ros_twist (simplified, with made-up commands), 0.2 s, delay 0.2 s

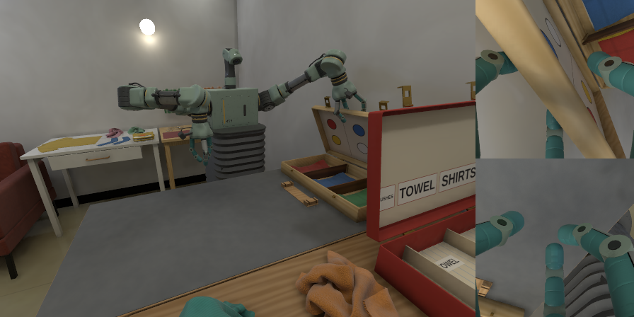R 424 -263 189, 0 0 -100, -100 0 0, 26, tips 0 -39 147, 11 6 147, -11 6 147. L 530 373 327, 9 46 -89, 1 -89 -46, 66, tips 0 41 147, 36 -20 147, -35 -20 147. Base. Camera 1248 -411 484, -88 32 -34, 35 94 -3

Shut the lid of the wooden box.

right_twist: {linear: {x: 0.000, y: -0.002, z: 0.000}, angular: {x: 0.00, y: 0.00, z: 0.00}}
right_gripper: {position: 0.026}
right_thumb: {thumb_x: 0.000, thumb_y: 0.000, thumb_z: 0.000}
right_index: {index_x: 0.000, index_y: 0.000, index_z: 0.000}
right_middle: {middle_x: 0.000, middle_y: 0.000, middle_z: 0.000}
left_twist: {linear: {x: 0.000, y: -0.104, z: -0.073}, angular: {x: 0.23, y: -0.06, z: -0.03}}
left_gripper: {position: 0.066}
left_thumb: {thumb_x: 0.000, thumb_y: 0.000, thumb_z: 0.000}
left_index: {index_x: 0.000, index_y: 0.000, index_z: 0.000}
left_middle: {middle_x: 0.000, middle_y: 0.000, middle_z: 0.000}
cmd_vel: {linear: {x: 0.000, y: 0.000}, angular: {z: 0.00}}
